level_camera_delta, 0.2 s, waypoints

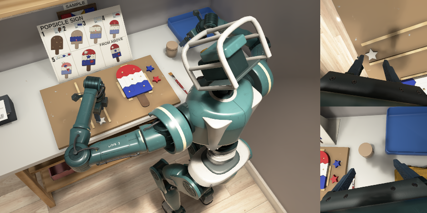R 196 997 1127, -33 87 37, 75 0 66, 110. L -232 1075 701, -1 100 0, 9 0 100, 55. Base. Camera 1158, 3 82 57, 100 -4 0

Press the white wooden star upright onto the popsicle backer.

R500500500499499501500 L497500491499490499500 B500500500
